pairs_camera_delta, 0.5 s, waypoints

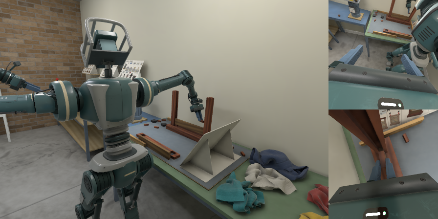R 292 80 1405, 26 95 -17, -82 12 -56, 15. L -698 -110 964, 64 37 67, 64 23 -73, 110. Base. Camera 620, 3 -96 -26

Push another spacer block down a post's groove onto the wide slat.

R: position x=+14 y=+37 z=+0 rotation rx=-0.4 ry=+6.5 rz=+1.3 grip=-15 | L: position x=+0 y=+0 z=+0 | base forward=+0 left=+0 turn_left=+0.0
